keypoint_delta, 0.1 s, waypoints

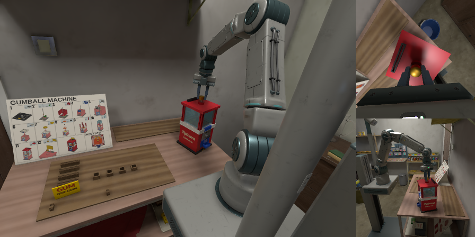R 157 306 890, 0 100 1, 96 0 -27, 28. Base. Camera 615, 4 45 89, 100 -9 0

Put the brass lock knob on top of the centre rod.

R500503500527499492473499507 B500500500
